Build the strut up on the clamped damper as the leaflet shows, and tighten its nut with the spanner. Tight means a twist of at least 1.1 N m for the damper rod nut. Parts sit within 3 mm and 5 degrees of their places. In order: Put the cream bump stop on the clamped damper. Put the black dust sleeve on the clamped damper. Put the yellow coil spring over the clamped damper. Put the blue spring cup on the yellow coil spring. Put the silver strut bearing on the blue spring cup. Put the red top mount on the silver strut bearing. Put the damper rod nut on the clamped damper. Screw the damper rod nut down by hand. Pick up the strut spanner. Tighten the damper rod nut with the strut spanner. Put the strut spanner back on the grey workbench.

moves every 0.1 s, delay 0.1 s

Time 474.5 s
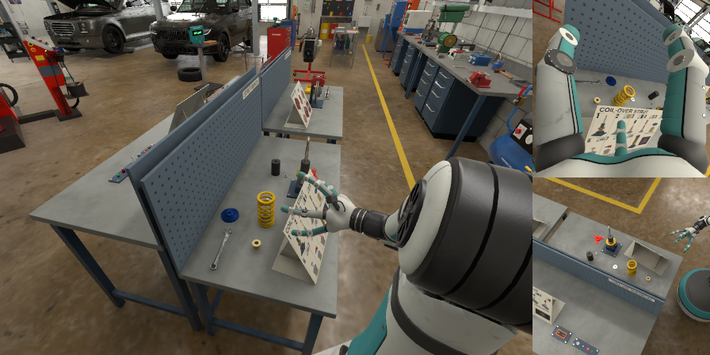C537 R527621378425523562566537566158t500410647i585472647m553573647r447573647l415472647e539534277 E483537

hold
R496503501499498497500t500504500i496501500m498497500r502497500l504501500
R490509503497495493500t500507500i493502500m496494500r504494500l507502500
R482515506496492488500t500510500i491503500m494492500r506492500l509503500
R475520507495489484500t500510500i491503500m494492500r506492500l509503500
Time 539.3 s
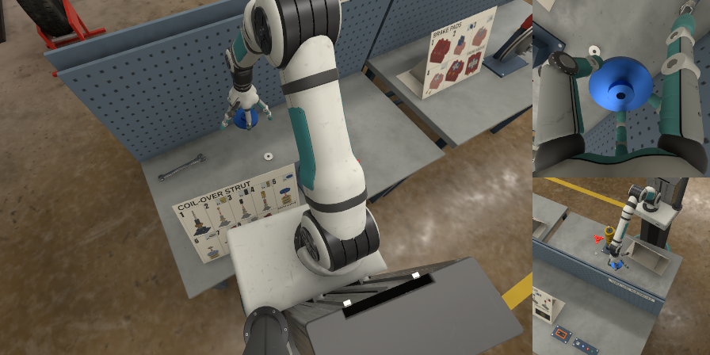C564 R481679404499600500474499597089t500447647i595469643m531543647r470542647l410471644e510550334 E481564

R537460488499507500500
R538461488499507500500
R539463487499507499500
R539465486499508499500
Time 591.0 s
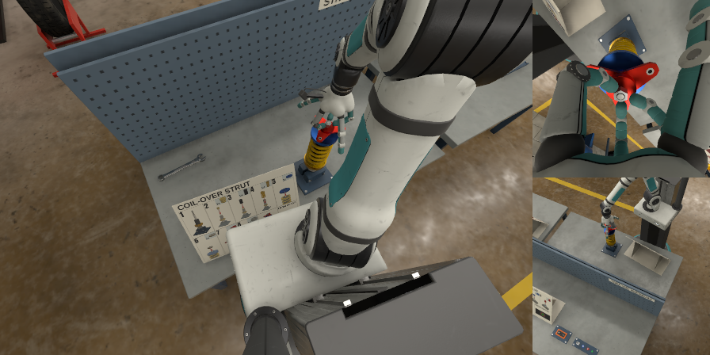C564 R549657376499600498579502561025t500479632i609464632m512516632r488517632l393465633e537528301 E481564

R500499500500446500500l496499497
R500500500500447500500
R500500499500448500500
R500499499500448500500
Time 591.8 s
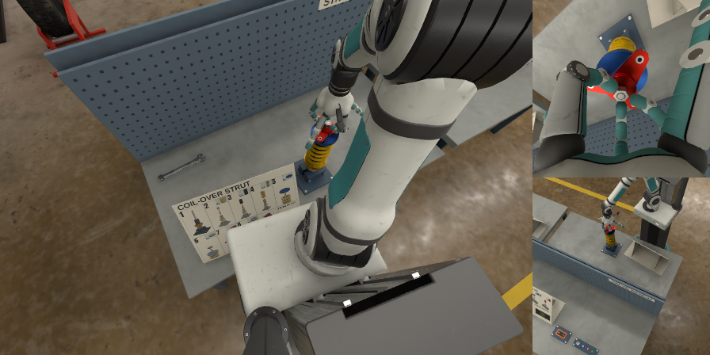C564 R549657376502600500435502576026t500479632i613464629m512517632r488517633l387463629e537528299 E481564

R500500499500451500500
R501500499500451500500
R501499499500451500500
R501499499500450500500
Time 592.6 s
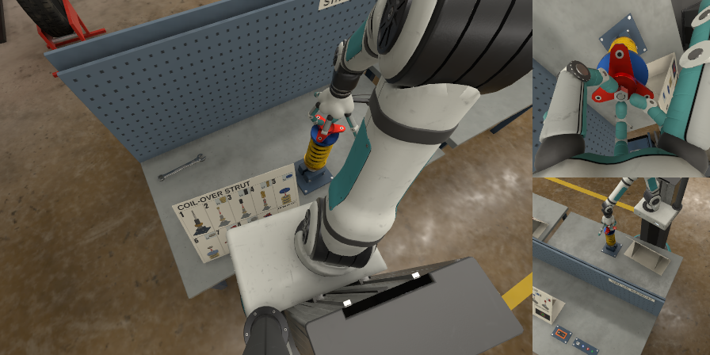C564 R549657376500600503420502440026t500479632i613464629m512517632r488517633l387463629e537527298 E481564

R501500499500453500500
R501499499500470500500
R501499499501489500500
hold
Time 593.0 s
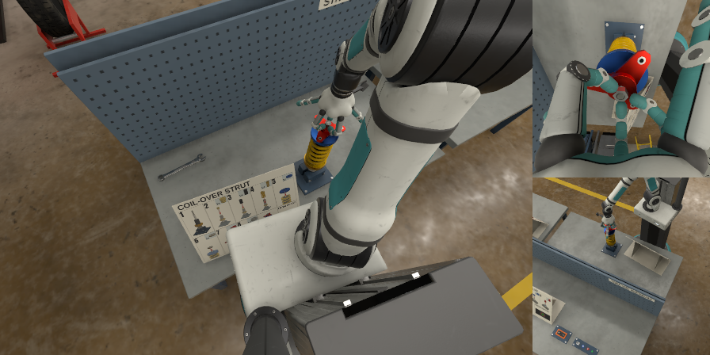C564 R549657376499600503463502407026t500479632i613464629m512517632r488517633l387463629e537528298 E481564

hold
R500499500500504500500t500501500m499499500r501499500
R500499500500507500500t500504500m497496500r503496500
R500500500500510500500
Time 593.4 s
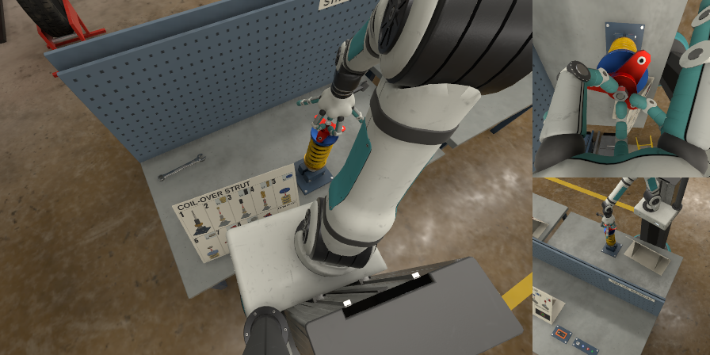C564 R549657376499600503460503408025t500480632i613464629m512517632r488517633l387463629e537527297 E481564

R500500499500516500500t500504501m497496500r503496500
R500500499500530500500t500499500m500500499r500499499
R500500499500543500500t500502498i498500502m499498498r501498498l501500501
R501500499499549501500t500506495i494501505m497496496r502496496l504501504
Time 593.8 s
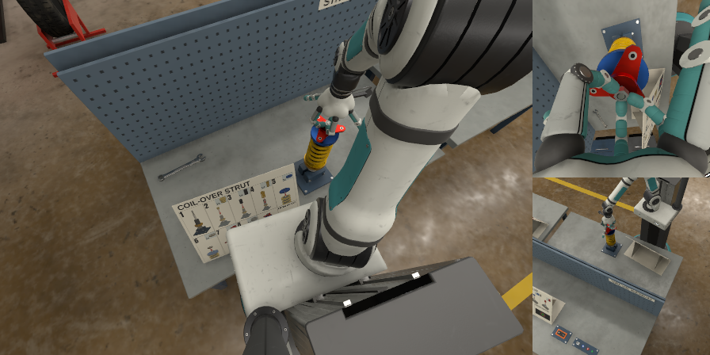C564 R549657376500600503430503428018t500482633i613464629m510514632r490513632l387463629e537527297 E481564

R501499500500550501500t500508495i494502505m496495496r503495496l508502507
R501499500500550500500i494502505
R500499500500549500500i494502505m496495497r503494496l507502506
R500499500500549500500i494502505l506502505
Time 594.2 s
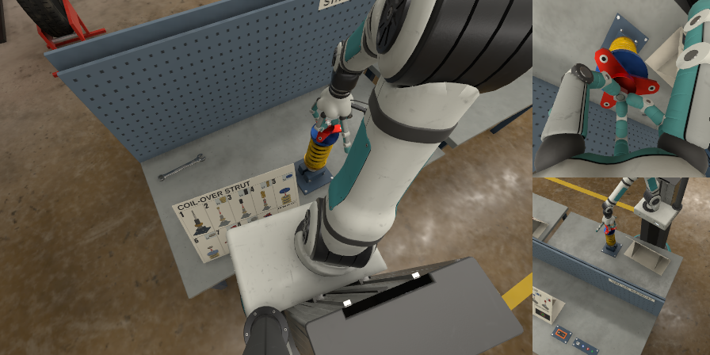C564 R549657376502600502400502496016t500484631i606465635m509513631r491514632l394465635e537528298 E481564

R501499500500550500500i494502504m496495496
R501499500500550500500i495502503
R501499500500550501500
R501499500500551501500i495502503
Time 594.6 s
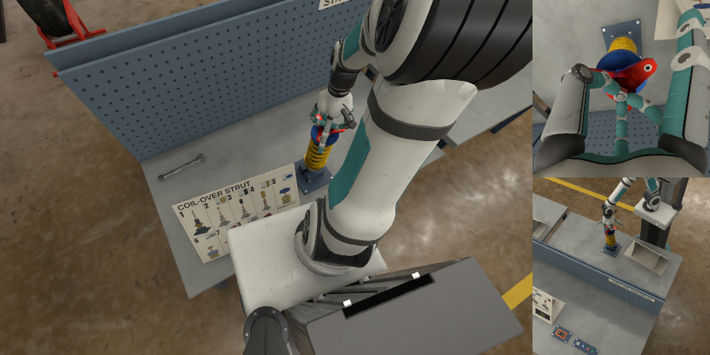C564 R549657376503600500425502566016t500484632i599468640m509512632r491514632l400467640e537528299 E481564

R502499500499552500500i494502504
R502499500500552500500
R502499499500552500500
R502499499500553501500
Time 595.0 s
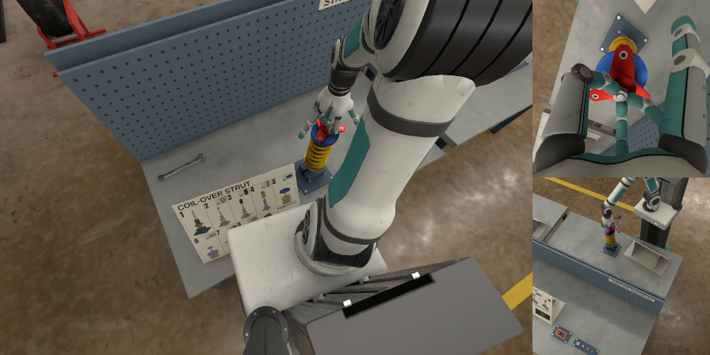C564 R550657376502600498495502600016t500484632i593470644m509512632r491514632l401467640e537528300 E481564

R502499499500554501500i500500499
R501499499500554500500
R501499498500554500500i500500499l500501500
R501499498500555500500i497501501
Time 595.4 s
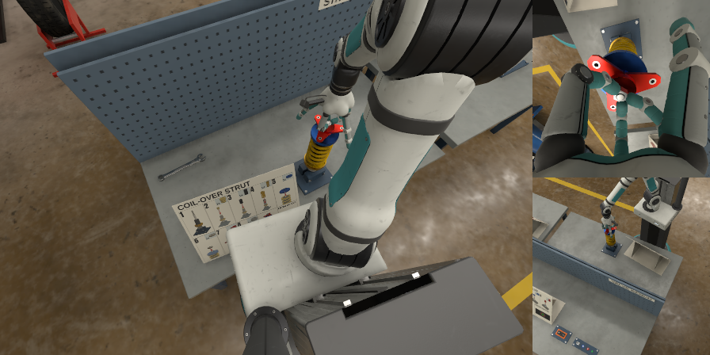C564 R549657376500600497570502572016t500484632i592470644m509512632r491513632l401467640e537528301 E481564

R501499498500554500500
R501499498500553501500
R501499498500552501500
R500499498500552500500
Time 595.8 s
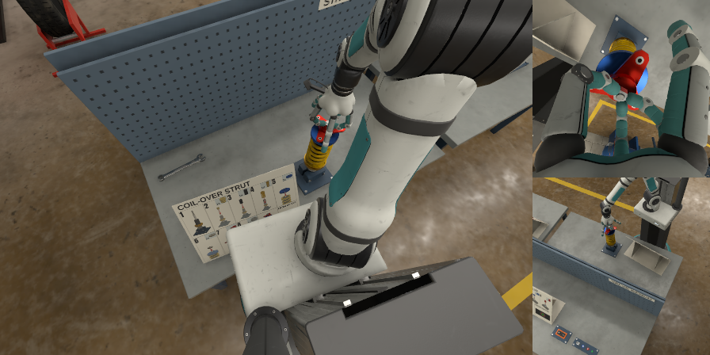C564 R550657376497600498600503498016t500484632i590471645m509512632r491513632l404469643e538528300 E481564

R500499498500552500500
R500499498500552500500
R500499498500552500500m495495495r502494496l497498498
R500499499500551500500
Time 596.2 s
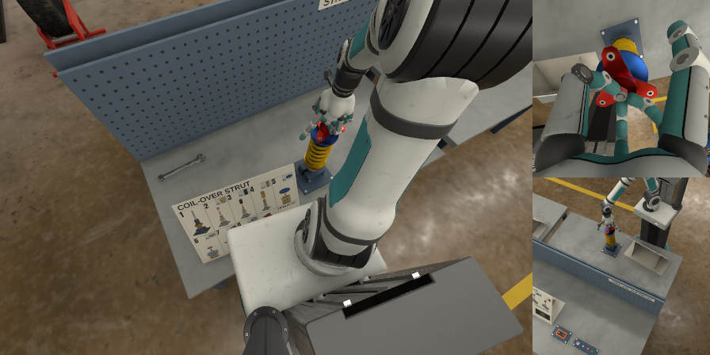C564 R550657376497600501568502427016t500484632i590471645m509512632r491513632l404469643e538528299 E481564

R500499499500550500500
R500499499500543500500
R500499499500524500500
R500499499500507500500
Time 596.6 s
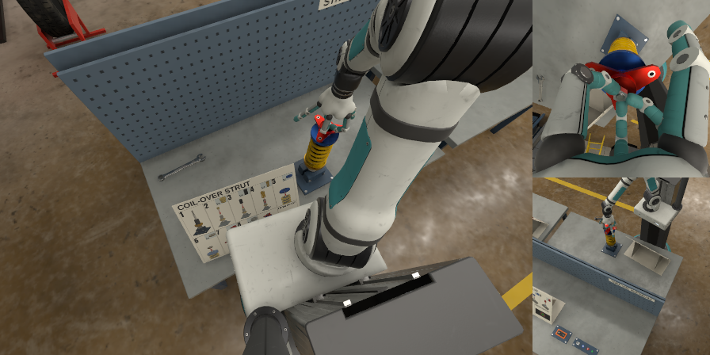C564 R550657376498600502507502400015t500484632i590471645m509512632r491513632l401468641e537528298 E481564

R500499499500501500500t500505497i499500501m497496497r501495498
Rt500504497m497497497r501496498
hold
R500499499500499500500t500503498m498498498r501497499
R500499499500497500500t500501500m500499500r500499500
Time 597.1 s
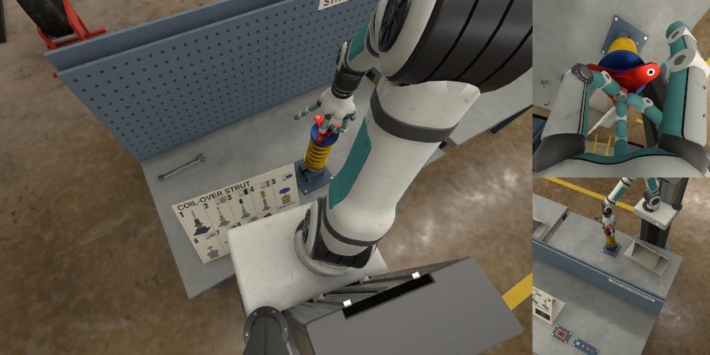C564 R549657375498600502505502400016t500483632i589471645m508512632r491513632l401467641e537528298 E481564

R500499499500494500500t500499500i501500499m501500500r500501500
R500499499500490500500m501501500
R500500500500482500500t500499499r499501499
R500500500500467500500m501501500r499501500
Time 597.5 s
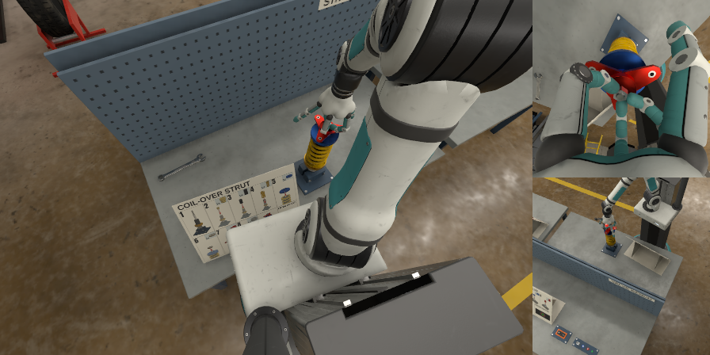C564 R549657376498600502517502402018t500482632i589471645m509513632r490514632l401467641e537528298 E481564

R501499499500455500500t500497500m502502500r498502500
R501499499500451500500t500497500m502503500
R501500499500449500500t500498500i501499500r499502500l499500499
R501500500501448500500i512496494r499501500l494498495
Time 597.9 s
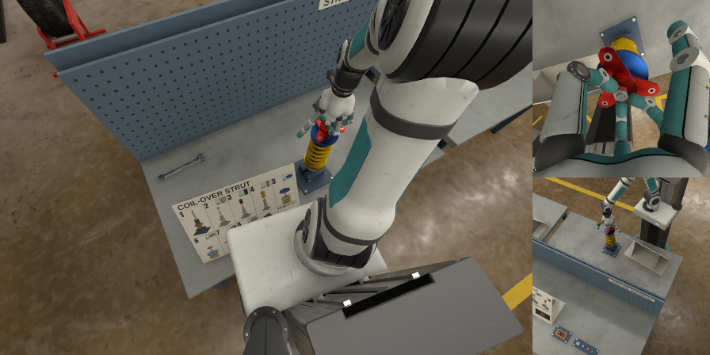C564 R550657375497600500582502442024t500479632i590471644m511516632r489516632l401468641e538528300 E481564

R501499500501448500500i516495491l491497493
R500499500500448500500i516495489l491497493
R500499500500448500500i511496491l488496490
R500499500500448500500i507498494l492498493
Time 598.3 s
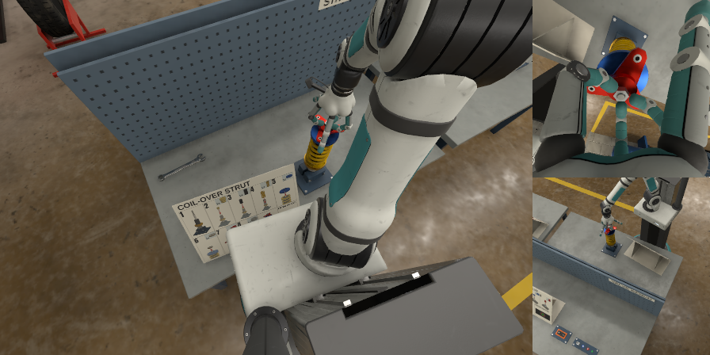C564 R550657376498600498600502508025t500479632i606466635m512516632r488517632l396466637e538528300 E481564

R500499499500447500500i506498495l493498494
R501500499500446500500i504499496
R501500500500446500500i503499497
R500499500500446500500t500500501i503499497m501501501
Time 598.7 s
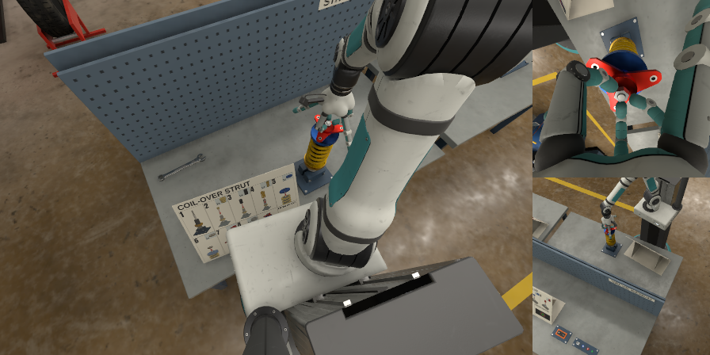C564 R550657376500600497562502579025t500479632i610465632m512516632r488517632l388463630e537528301 E481564

R500499499500447500500i502499498
R500500499501448500500i504499496
R500500499501448500500i503499497
R500499499500448500500
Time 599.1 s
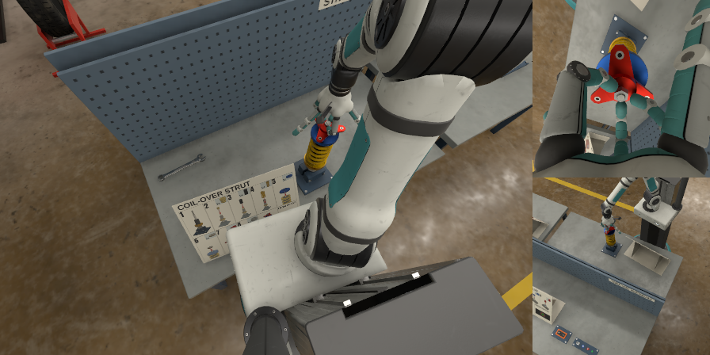C564 R549657376502600498486502599026t500479633i611464631m512517633r488517632l387463629e537528300 E481564

R500499499500449500500
R500499499500450500500
R500499499500450500500
R501500499501450500500
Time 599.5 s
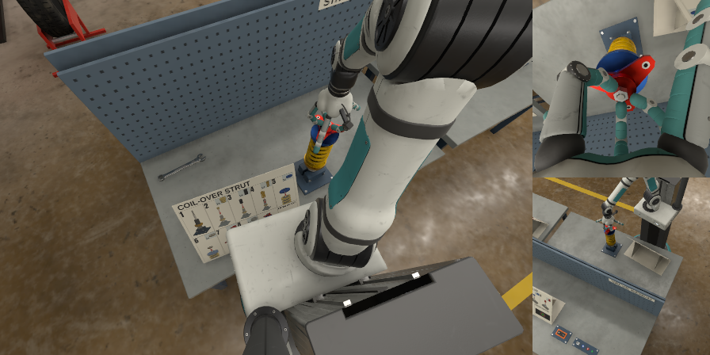C564 R549657376502600500420502560026t500479633i611464631m512517633r488517632l387463629e537528299 E481564

R501500499501450500500
R500499499500451499500
R500499499500451499500
R501499499500451500500
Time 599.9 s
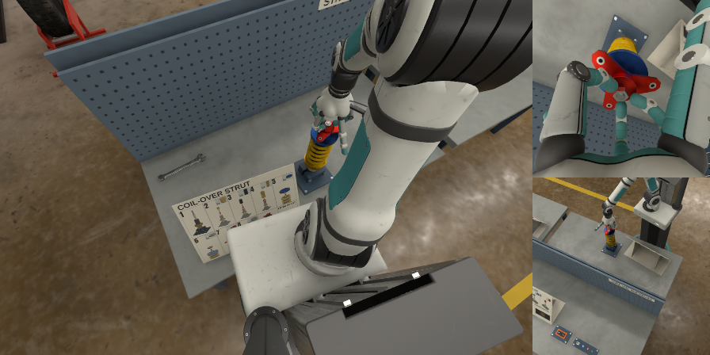C564 R549657376502600502401502488026t500479633i611464631m512517633r488517632l387463629e537528298 E481564

R501499499500452500500
R501499499501452500500
R501500499501452500500
R501500499500456500500
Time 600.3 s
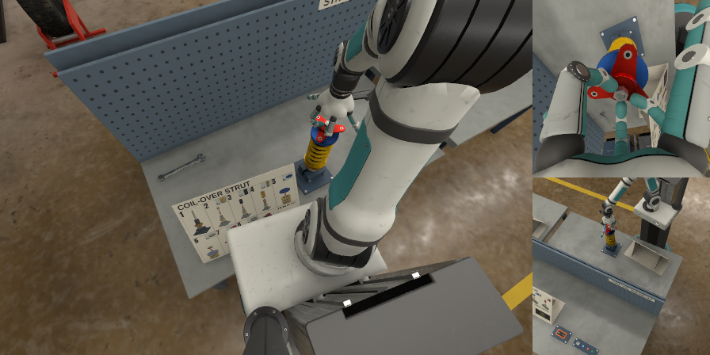C564 R549657376500600503435502424026t500479633i611464631m512517633r488517632l387463629e537528298 E481564

R501499499500473500500
R501499500500491500500
hold
hold
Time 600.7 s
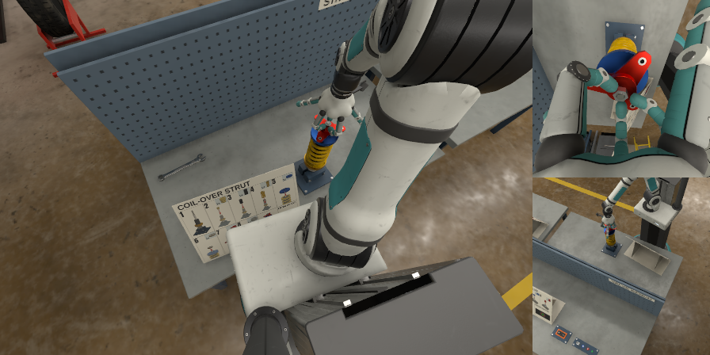C564 R549657376499600503464502407026t500479633i611464631m512517633r488517632l387463629e537528298 E481564

R500499499500503500500t500502500i502499498m499498500r501499501
R500499499500507500500t500505500m497496500r503496501
R500500499500511500500t500505500m497496500r503496500
R501500500500516500500t500505500i501500499m497496500r503496500
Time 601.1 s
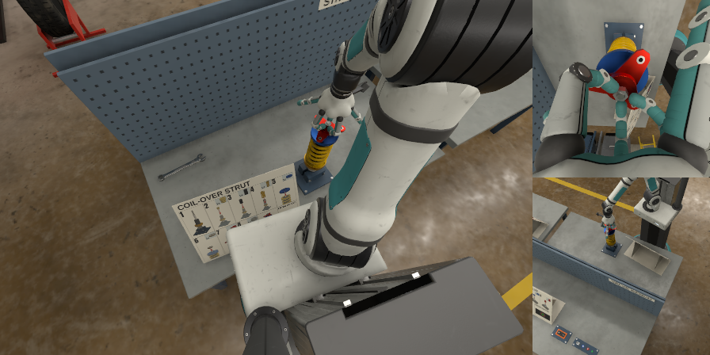C564 R549657376499600503457502410020t500482633i612463630m511515633r489515633l387463629e537528298 E481564

R501500499500530500500t500501498i499500500m499499498r501499498
R500500499500543500500t500504496i497501502m498497497r502497497l503501502
R500500499500548500500t500506494i495502504m497496495r503495495l506502505
R500499499500549501500i495502504m497496496l506502505
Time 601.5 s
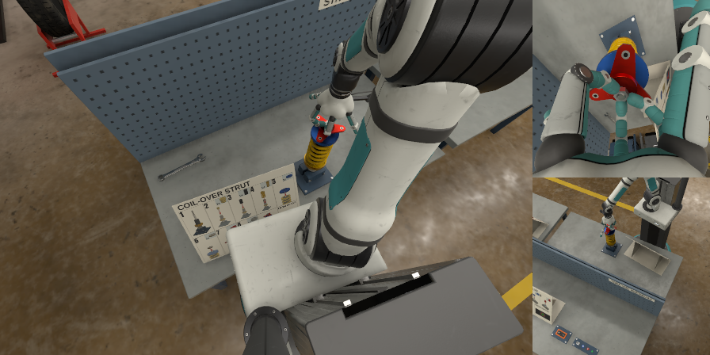C564 R549657376501600503418502442016t500483632i608465634m510513632r491513632l390464631e537528298 E481564

R500499499500550501500i496501503l506502505
R501499499500550500500t500507496i498501502m497495497r503495497l506502505
R500498499500550500500i499500500l506502505
R500499499500549500500r503495496l506502504
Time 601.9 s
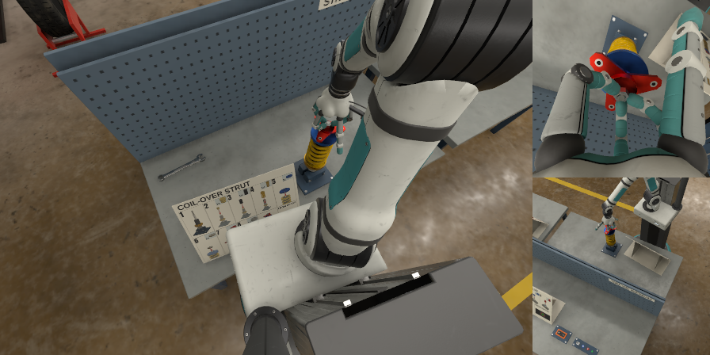C564 R549657376502600502401502515016t500484632i600468640m509513632r491512632l397466637e537528298 E481564

R500499499500549500500i499500500m497495496l506502504
R500499499500551500500i495502503
R500499499500552500500i493502504l505502503
R501499499500551500500
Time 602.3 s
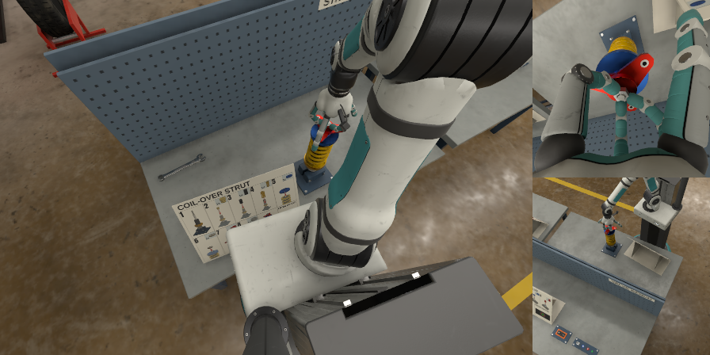C564 R549657376503600500440502580015t500484632i597469641m509513632r491512632l403468641e537528299 E481564

R501499499500551501500i495501502
R500499500500553501500i496501502l503501501
R501499500500554500500
R501499499500554500500i498501501l503501501
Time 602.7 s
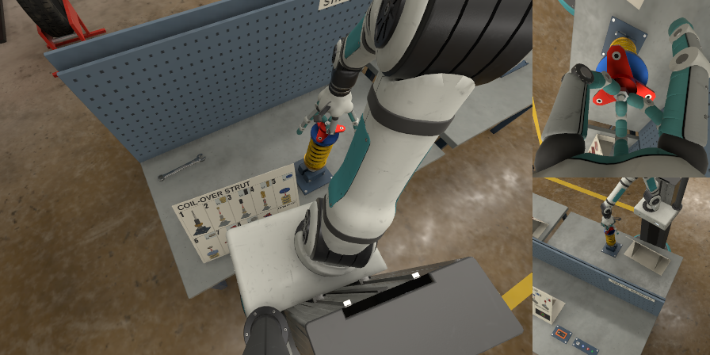C564 R549658376501600497515502599015t500484632i591470644m509513632r491512632l407470644e537528301 E481564

R501499499500554500500l503501501
R501499500500554500500
R501499500500554500500
R501499499500554500500
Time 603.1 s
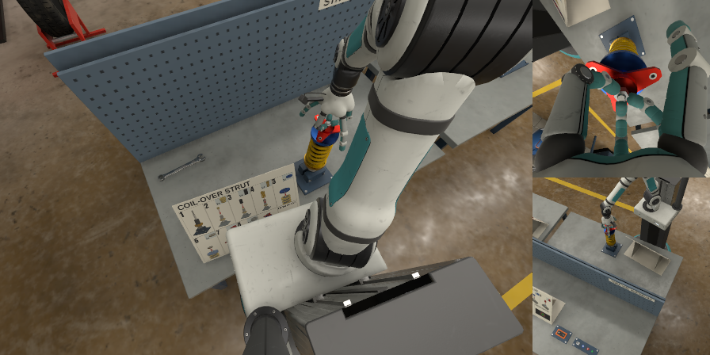C564 R550658376499600497583502556015t500484632i589471645m509513632r491512632l411471645e537528301 E481564

R501499499500553500500
R501499499500552500500
R501499499500552500500
R501499499500552501500
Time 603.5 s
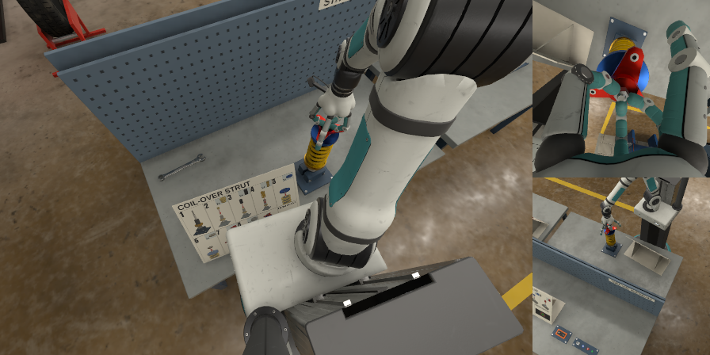C564 R550658376498600499595502468015t500484632i589471645m510513632r491512632l411471645e538528300 E481564

R501499499500552501500
R501499499500552500500
R501499499500551500500
R501499499500550500500
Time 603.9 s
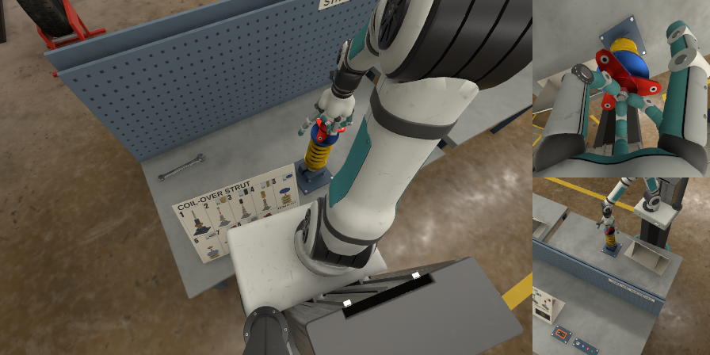C564 R549658376497600501552503415015t500484632i589471645m509513632r491512632l411471645e538528299 E481564

R501499499500543500500
R501499499500524500500
hold
R501499499500501500500
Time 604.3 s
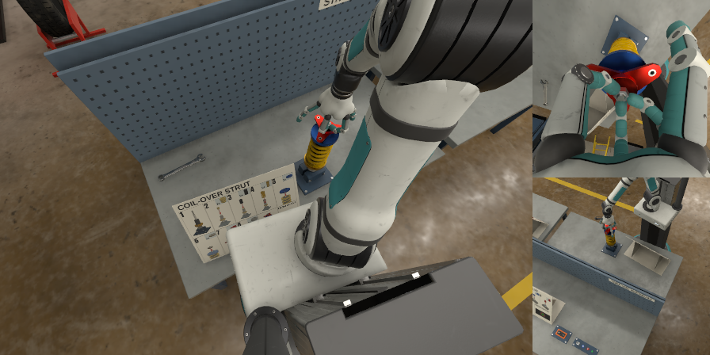C564 R549658376498600503505503400015t500484632i589471645m509513632r491512632l411471645e537528298 E481564

hold
hold
R501499499500497501500t500504497m498496497r502497498
R501499499500494501500t500501499m500499499r501499499
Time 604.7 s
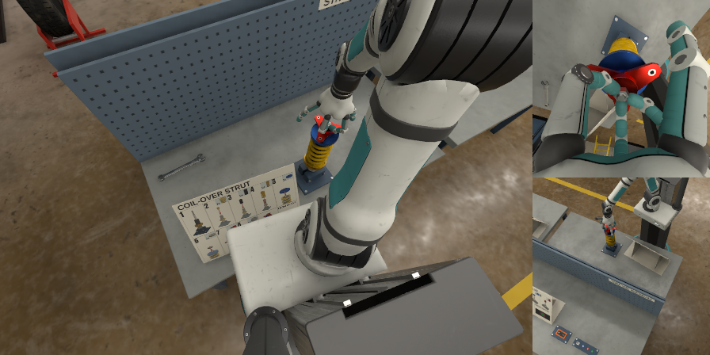C564 R549658376498600503504503400015t500484632i589471645m509513632r491512632l411471645e537528298 E481564

R501499499500490500500t500499500m500501500r500501500
R501499499500484500500m501501500r500501500
R501499499500470500500t500499500m501501500r500501500
R501499499500457500500r499501500
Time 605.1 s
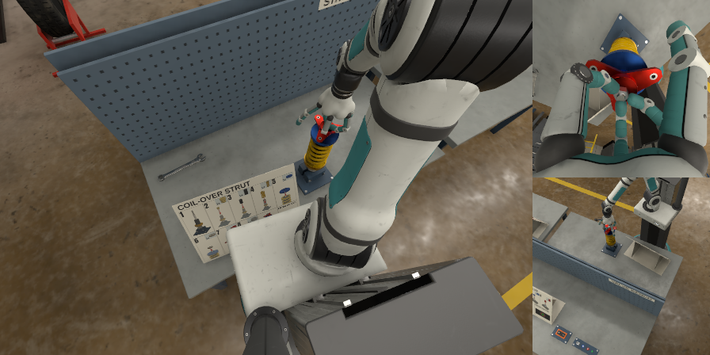C564 R549658376497600502525502403018t500482633i589471645m510515632r490513632l411471645e537528299 E481564

R501499499500451500500t500497500i502499499m502502500r498503500l498499499
R501500500500449500500r498503499
R501500500500448500500r499502499
R501499500501448500500i507498496l493498497
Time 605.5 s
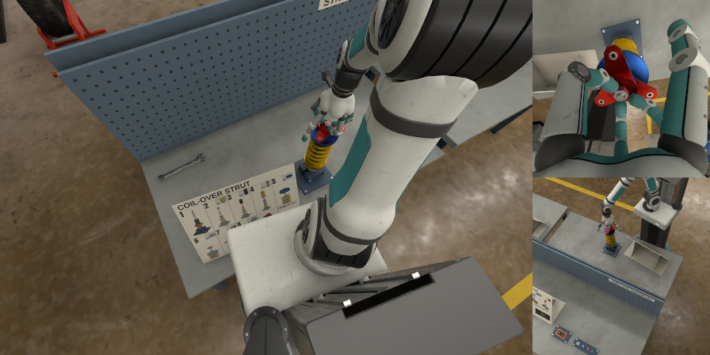C564 R550658376497600499585502447024t500479633i591470644m511516632r488516632l409471644e538528300 E481564

R500499499501448500500i513496492r500501501l486496492
R500499499500448500500i515495490l485495490
R500499500500448500500i514496490l488496491
R501500500500447500500m501500500l491497492
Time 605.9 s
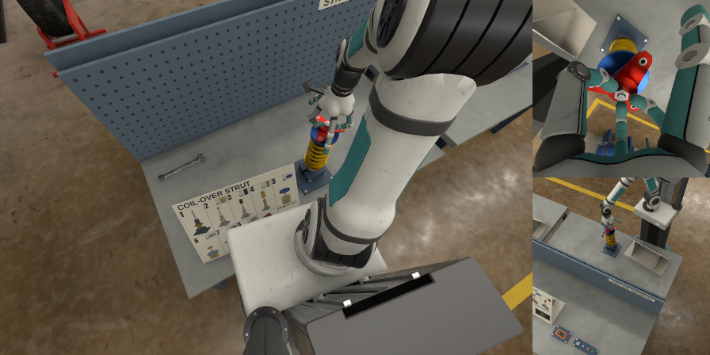C564 R550657376498600498597502524025t500479633i604466636m512517632r488517633l396466636e538528301 E481564

R501500500500446500500i506498495l493498495
R500499500500446500500i504499497
R500499499500446500500
R500500499501446500500
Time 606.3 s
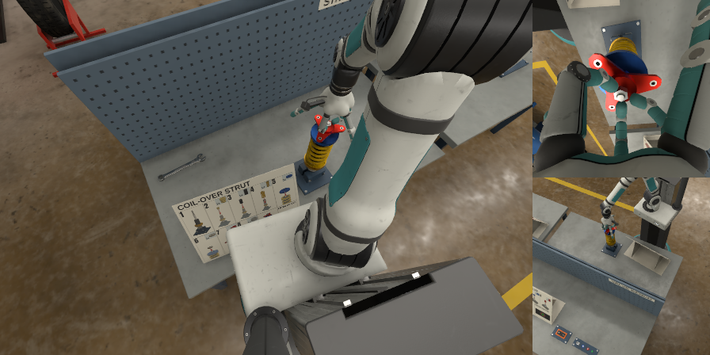C564 R550657376501600497539503592025t500479633i613464629m513517632r488517633l387464629e537528301 E481564

R500500499501447500500
R500499499500448500500
R500499499500449500500
R500499499500449500500
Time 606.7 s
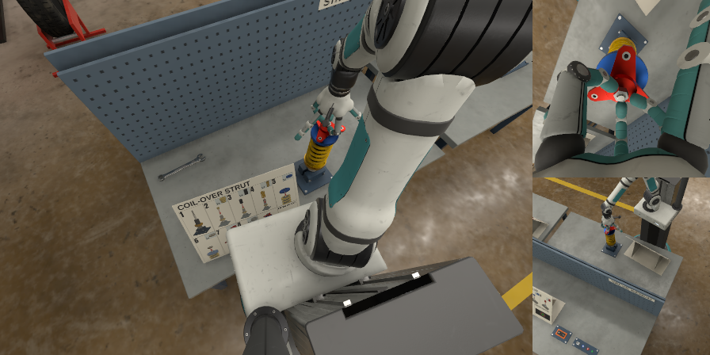C564 R549658376502600498470502595025t500479633i613464630m513517632r488517633l388464630e537528300 E481564

R500499499500449499500l500500499
R500500499501450500500
R500500499501451500500
R501499499500451500500l499499500
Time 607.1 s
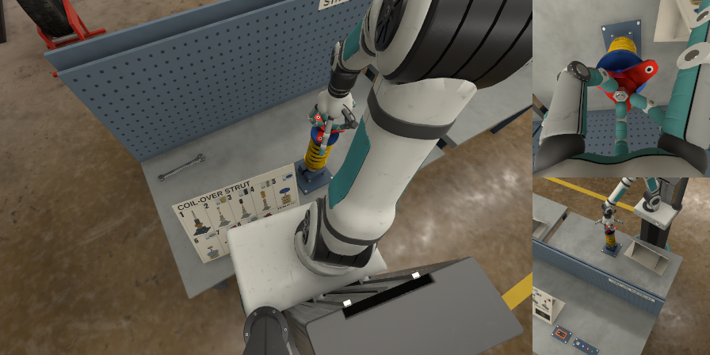C564 R549658376502600501412502547025t500479633i613464630m513517632r488517633l388464629e537528299 E481564

R501499499500450500500l501500501
R501499499500450500500l500500501
R501500499500451500500
R501500499501452500500
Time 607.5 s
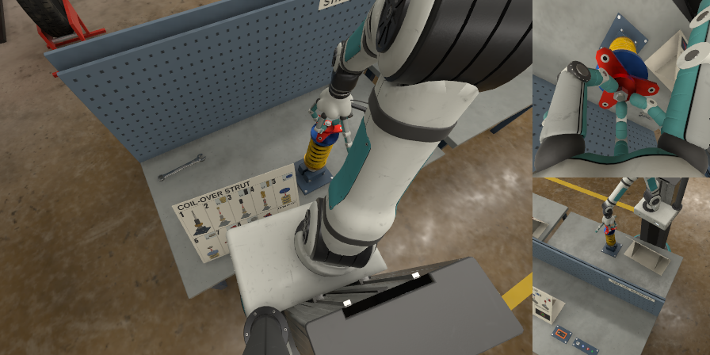C564 R549658376501600502404502473025t500479633i613464630m513517632r488517633l387463629e537528298 E481564

R501499499501453500500
R501499499500453500500
R501499499500454500500
R500499500501469500500
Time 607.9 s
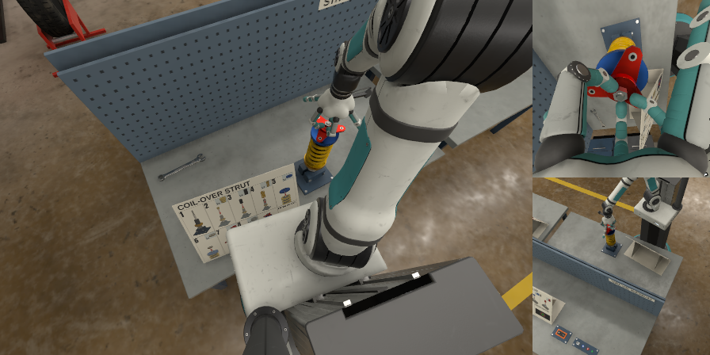C564 R549658375499600502446502416025t500479633i613464630m513517632r488517633l387464629e537528298 E481564

R500499500501488500500
hold
R501500499500500500500
hold
Rt500501500m499500500r500499500
